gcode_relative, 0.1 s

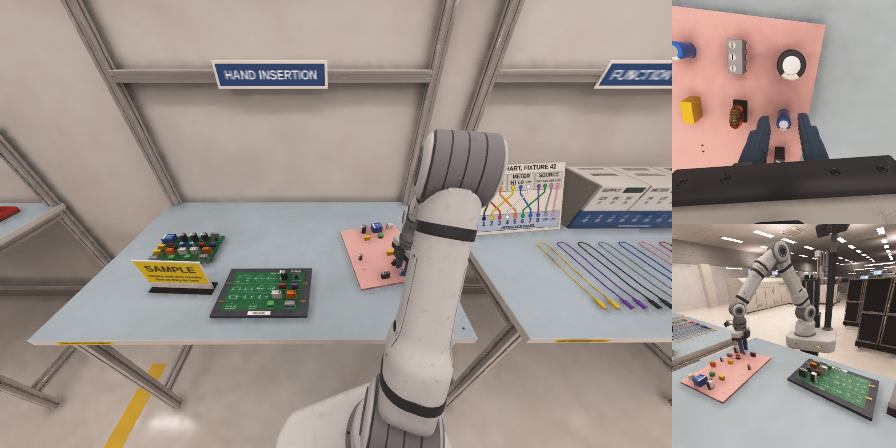R 444 -262 41, 0 0 -100, -99 -10 0, 30. Base. Head -17 38. Camera 6 124 658, 75 -24 -61, -30 -95 0

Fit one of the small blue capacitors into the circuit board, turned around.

G91 G1 X0.0 Y0.2 Z-3.0
